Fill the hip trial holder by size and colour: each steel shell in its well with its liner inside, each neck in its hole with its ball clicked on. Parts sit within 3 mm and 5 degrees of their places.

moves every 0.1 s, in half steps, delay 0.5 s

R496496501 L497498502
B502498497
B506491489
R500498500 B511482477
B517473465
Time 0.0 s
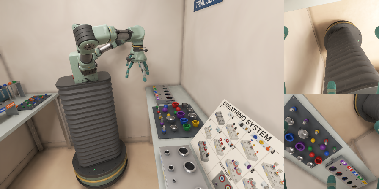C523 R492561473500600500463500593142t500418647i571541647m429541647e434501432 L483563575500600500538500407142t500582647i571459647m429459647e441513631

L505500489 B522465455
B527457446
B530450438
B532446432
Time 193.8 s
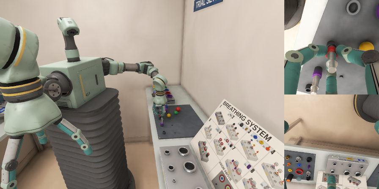C523 R444561315500600500531500595142t500418647i571541647m429541647e374501321 L524632480500600500554500584017t500517646i514492646m487492646e504565548

L513498632500490500500
L512498630500490500500
L512498630502490499500
L513498632502490499500
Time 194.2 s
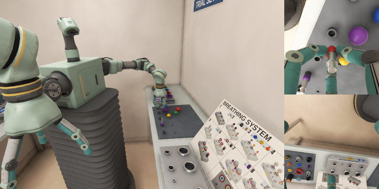C523 R444561316500600500531500595142t500418647i571541647m429541647e374501321 L526627498500600500549500587016t500517646i514492646m487492646e495560561

L513498632500490500500
L513496632500490500500
L512498630500490500500
L513498625502492499500
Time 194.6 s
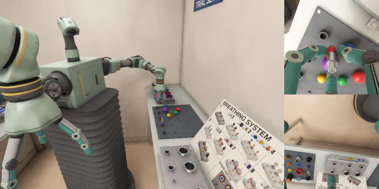C523 R444561316500600500531500595142t500418647i571541647m429541647e374501321 L528627522500600499543501590017t500517646i514491646m486492647e481556573

L512498616502492499500
L510496595502492499500
L506496571
L501496540
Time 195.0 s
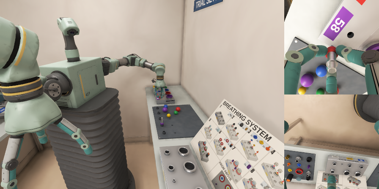C523 R444561316500600500531500595142t500418647i571541647m429541647e374501321 L531627546500600499537501593017t500517646i514491646m486492647e471553580

Li489508493
hold
L497496499
hold
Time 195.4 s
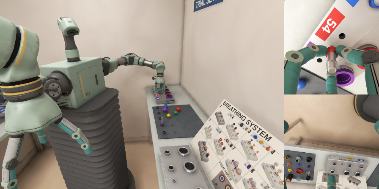C523 R444561316500600500531500595142t500418647i571541647m429541647e374501321 L533627567500600500532500595017t500517646i514491646m486492647e466552583

L498498501
L499502498
L499508498
L499510498
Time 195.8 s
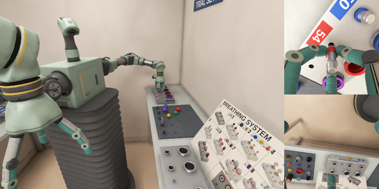C523 R444561316500600500531500595142t500418647i571541647m429541647e374501321 L534627573500600500531500595017t500517646i514492646m486492647e466552583

L497510499
L497510499
L497510499
L498510501
L498510501
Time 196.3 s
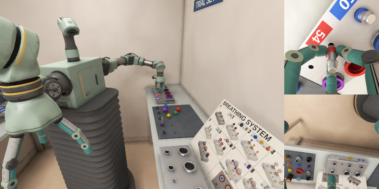C523 R444561316500600500531500595142t500418647i571541647m429541647e374501321 L534628573500600500531500595017t500517646i514492646m486492647e466552583

L498510501
L497510499
hold
hold
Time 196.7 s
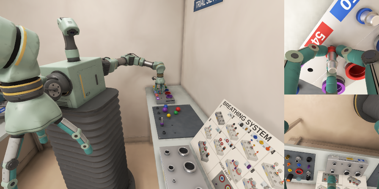C523 R444561316500600500531500595142t500418647i571541647m429541647e374501321 L534630573500600500531500595017t500517646i514492646m486492647e466553583

Li489507494
hold
hold
hold
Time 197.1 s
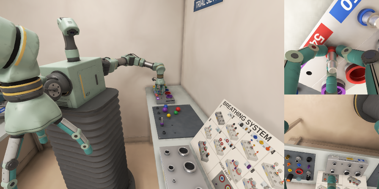C523 R444561316500600500531500595142t500418647i571541647m429541647e374501321 L534633573500600500531500595017t500517646i514492646m486492647e467553582

hold
L499496498
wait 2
L499498498t500493497i493504497m508506496
L499498498500502500500t500499500i499501500m501501500
L497498499500504500500t500501500i501499500m499499500
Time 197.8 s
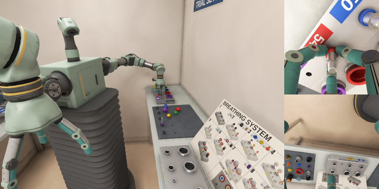C523 R444561316500600500531500595142t500418647i571541647m429541647e374501321 L534633573500600500531500595017t500517646i514492646m486492647e467553582

Lt500502500i502499500m498499500
L498498501500504500500t500503499i503498499m497498499
L500494500500504500500t500506500i505497500m493496500
L500474500t500505500
L499450496499504498500m496498500
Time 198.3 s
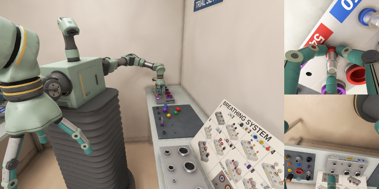C523 R444561316500600500531500595142t500418647i571541647m429541647e374501321 L534633572500600500531500595018t500517647i515491646m486492647e467553582

L495426479499504498500
L492416457500506500500
L490432422500506500500
L489458396500506500500
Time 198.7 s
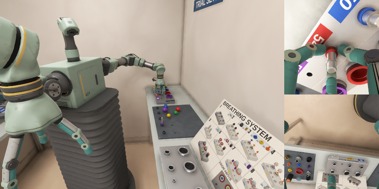C523 R444561316500600500531500595142t500418647i571541647m429541647e374501321 L534633573500600500534500594026t500521646i518490646m483490647e467553582

L489482379500506500500
L488492374500506500500
L487496373498508501500e551508475
L486498374498508501500e556506469
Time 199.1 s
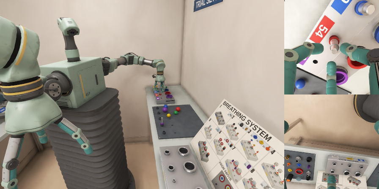C523 R444561316500600500531500595142t500418647i571541647m429541647e374501321 L534622569500600500536500593033t500524647i521488646m479488647e465551583

L487496373498508501500
L487498373500506500500
L487498373500506500500
L487498375500506500500
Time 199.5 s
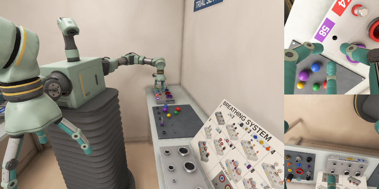C523 R444561316500600500531500595142t500418647i571541647m429541647e374501321 L532617549501600500540500592033t500524647i521488646m479488647e469552581

L486498374498506501500
L487496375500506500500
L487498373500506500500
L488496374500508500500
